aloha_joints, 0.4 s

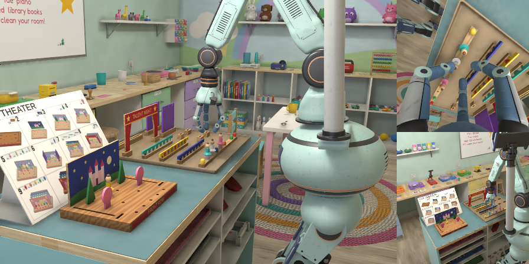R joints -4 20 131 -1 24 5, 354 27 127, 0 0 -100, 100 0 0, 36, tips 0 -26 146, 23 13 147, -23 13 147. Torso joints 309. Base. Camera -120 1361 476, 35 -90 -25, -93 -36 2
[-0.076, 0.348, 2.289, -0.024, 0.411, 0.094, 0.25, 0.000, -0.026, 0.146, 0.023, 0.013, 0.147, -0.023, 0.013, 0.147, 0.309, 0.000, 0.000, 0.000]

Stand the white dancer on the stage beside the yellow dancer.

[0.006, 0.396, 2.319, -0.033, 0.333, 0.021, 0.25, 0.000, -0.026, 0.146, 0.023, 0.012, 0.147, -0.023, 0.014, 0.147, 0.309, 0.000, 0.000, 0.000]
